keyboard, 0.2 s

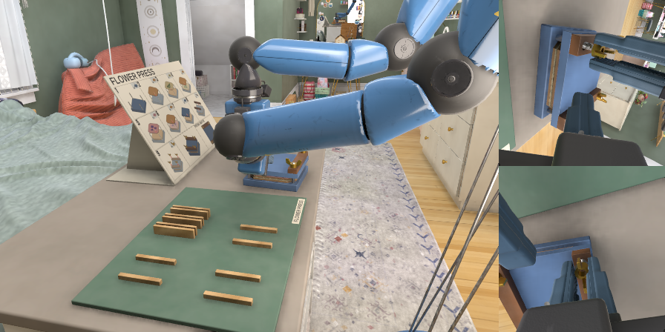R -7 276 821, 1 100 0, -95 0 32, 15. L 33 275 767, 27 48 84, 15 -88 45, 0. Base. Camera 362, -1 36 93, 100 2 0

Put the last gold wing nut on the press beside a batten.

R> f6 w1 x7
